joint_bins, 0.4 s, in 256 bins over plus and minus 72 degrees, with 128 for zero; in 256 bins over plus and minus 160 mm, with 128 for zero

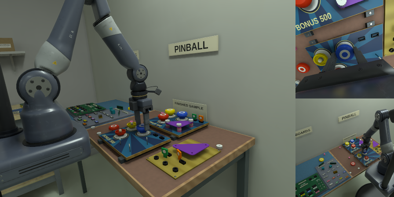R joints 10 37 113 0 30 -9, 396 -58 45, 0 0 -100, -1 -100 0, 53. Torso joints 494. Base. Camera 8 -665 312, 56 80 -21, 80 -59 -9

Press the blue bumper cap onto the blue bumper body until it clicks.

128 128 128 128 128 128 159 129 128 128 128
